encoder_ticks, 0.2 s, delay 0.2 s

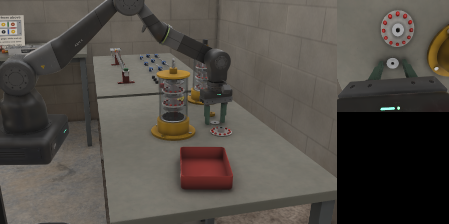R joints -12 64 52 0 63 -96, 726 79 14, 0 0 -100, -95 -31 0, 53. Torso joints 453. Base. Camera 527 -1110 475, 2 94 -34, 100 -2 0
1908,2779,2644,2050,2768,957,53,453,0,0,2048

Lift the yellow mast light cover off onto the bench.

1910,2712,2640,2050,2839,956,47,453,0,0,2048
